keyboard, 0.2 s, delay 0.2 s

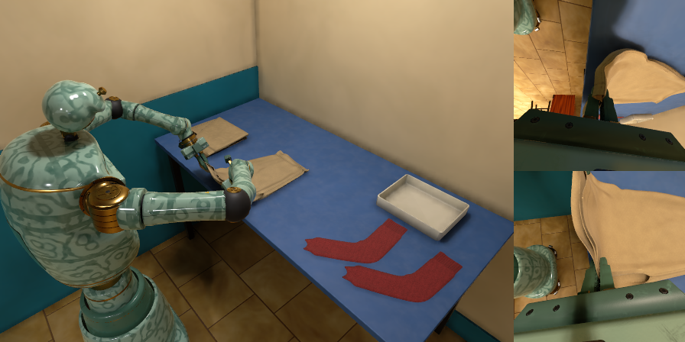R -129 891 1058, -23 82 52, 75 -19 63, 5. L -253 888 1209, 48 82 -30, 74 -21 64, 5. Base. Camera 1778, -2 61 80, 100 4 0

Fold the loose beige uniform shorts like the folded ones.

R> x2 L> x2 B 4 0 0.0
